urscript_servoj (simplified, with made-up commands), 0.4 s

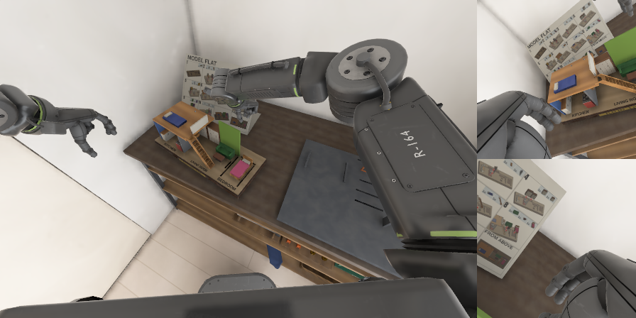R joints 104 5 -121 70 73 -78 110, 639 -51 228, 5 -3 -100, 75 -66 6, 18, tips 13 24 104, 20 55 106, 5 54 105, -8 34 55, -18 33 50. L joints 111 86 -97 129 79 -69 36, 441 312 328, 0 0 -100, -99 17 0, 60, tips 13 -3 105, 20 -75 105, 5 -75 105, -8 -33 56, -18 -33 50. Torso joints 757. Base. Camera 129 -1 640, 61 -4 -79, -6 -100 0
right: servoj([1.8103, 0.0801, -2.1046, 1.2175, 1.2826, -1.3582, 1.9279])
right: rq_move(197)
right: set_thumb([0.013, 0.024, 0.104])
right: set_index([0.020, 0.055, 0.106])
right: set_middle([0.005, 0.054, 0.105])
right: set_ring([-0.008, 0.034, 0.055])
right: set_little([-0.018, 0.033, 0.050])
left: servoj([1.9348, 1.5033, -1.6895, 2.2486, 1.3769, -1.2085, 0.6227])
left: rq_move(66)
left: set_thumb([0.013, -0.003, 0.105])
left: set_index([0.020, -0.075, 0.105])
left: set_middle([0.005, -0.075, 0.105])
left: set_ring([-0.008, -0.033, 0.056])
left: set_little([-0.018, -0.033, 0.050])
set_torso([0.757])
set_base([0.000, 0.000, 0.0000])

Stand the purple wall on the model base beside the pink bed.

right: servoj([1.9539, 0.4069, -2.2556, 1.5839, 1.2241, -1.2273, 1.9562])
right: rq_move(198)
left: servoj([1.9334, 1.5050, -1.6906, 2.2484, 1.3753, -1.2068, 0.6213])
left: rq_move(65)
left: set_middle([0.005, -0.075, 0.106])
left: set_little([-0.018, -0.032, 0.050])
set_base([0.000, 0.000, -0.0005])
